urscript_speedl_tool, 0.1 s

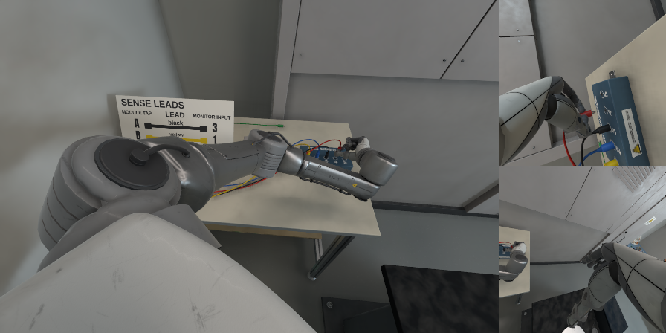R 449 148 160, 0 100 0, 72 0 70, 104, tips 9 -10 133, 25 112 135, 7 113 135, -11 113 131. L 337 612 584, -55 55 63, -75 0 -66, 0, tips 18 -40 122, 19 -61 123, 7 -48 68, -11 -47 60. Base. Head 46 51. Camera 706, 0 77 63, 100 0 0

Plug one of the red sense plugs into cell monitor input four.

speedl(in_tool([0.001, -0.004, -0.002, 0.00, 0.00, 0.00]), a=5) # right
rq_move(0) # right
set_thumb([0.000, 0.000, 0.000]) # right
set_index([0.000, 0.000, 0.000]) # right
set_middle([0.000, 0.000, 0.000]) # right
set_ring([0.000, 0.000, 0.000]) # right
speedl(in_tool([0.015, -0.005, 0.010, 0.00, 0.00, 0.00]), a=5) # left
rq_move(255) # left
set_thumb([-0.011, 0.022, 0.013]) # left
set_index([-0.010, -0.035, 0.024]) # left
set_middle([0.000, 0.000, 0.000]) # left
set_ring([0.000, 0.001, -0.010]) # left
set_base([0.000, 0.000, 0.00])
set_head([0.00, 0.00])
